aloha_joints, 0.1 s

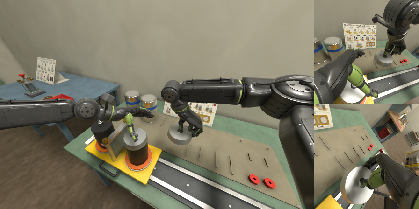R joints 111 22 -106 96 104 -112 164, 435 -137 244, -8 10 -99, -10 -99 -9, 35, tips 16 22 124, 24 72 125, 6 72 125, -10 43 56, -22 42 51. L joints 121 53 -123 119 119 -20 38, 426 50 290, -26 -65 -71, -92 40 -3, 96, tips 15 24 116, 21 -117 116, 4 -118 118, -12 -119 114, -28 -116 94. Torso joints 400. Base. Head 0 34. Camera 113 1 621, 82 0 -57, 0 -100 0
[2.109, 0.925, -2.140, 2.079, 2.079, -0.343, 0.664, 1.00, 0.015, 0.024, 0.116, 0.021, -0.117, 0.116, 0.004, -0.118, 0.118, -0.012, -0.119, 0.114, -0.028, -0.116, 0.094, 1.930, 0.375, -1.852, 1.674, 1.821, -1.959, 2.857, 0.36, 0.016, 0.022, 0.124, 0.024, 0.072, 0.125, 0.006, 0.072, 0.125, -0.010, 0.043, 0.056, -0.022, 0.042, 0.051, 0.400, 0.000, 0.000, 0.000, 0.001, 0.600]

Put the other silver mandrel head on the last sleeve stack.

[2.109, 0.926, -2.142, 2.081, 2.077, -0.341, 0.665, 1.00, 0.015, 0.025, 0.116, 0.022, -0.118, 0.117, 0.004, -0.118, 0.118, -0.013, -0.119, 0.114, -0.028, -0.116, 0.094, 2.061, 0.238, -1.937, 1.604, 2.048, -1.891, 2.975, 0.20, 0.020, 0.058, 0.111, 0.021, 0.052, 0.119, 0.006, 0.053, 0.118, -0.010, 0.042, 0.056, -0.021, 0.042, 0.051, 0.401, 0.000, 0.000, 0.000, 0.003, 0.600]
